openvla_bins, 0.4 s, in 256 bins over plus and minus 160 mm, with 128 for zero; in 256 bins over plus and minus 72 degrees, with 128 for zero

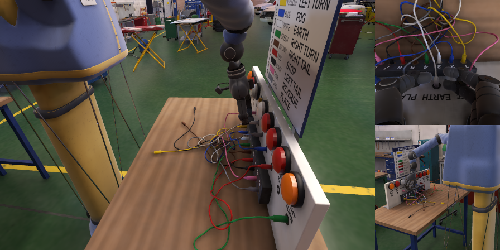R 226 -23 764, 31 84 45, 24 -53 82, 22, tips 0 -23 159, 15 21 160, -15 22 160. Base. Camera 538, -6 -85 -53

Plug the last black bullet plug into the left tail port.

126 126 128 128 128 128 36 128 128 128 128 128 128 128 128 128 128 128 128
